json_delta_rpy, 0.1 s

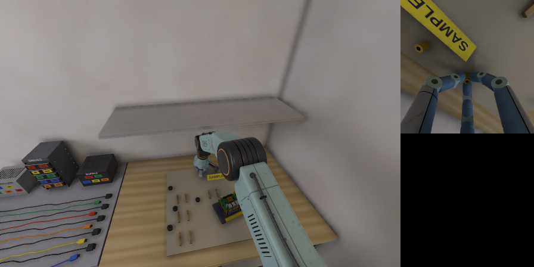R 675 85 30, 15 2 -99, -24 97 -2, 10, tips 0 -12 147, 11 7 146, -11 7 147. Base. Camera 56 195 734, 81 -14 -56, -17 -99 0

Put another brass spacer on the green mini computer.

{"arm": {"position": {"x": 0.3, "y": 0.1, "z": 2.1}, "rotation": {"roll": 0.3, "pitch": -1.3, "yaw": 0.0}, "grip": 0.00, "thumb": {"thumb_x": 0.0, "thumb_y": 1.1, "thumb_z": 0.1}}}
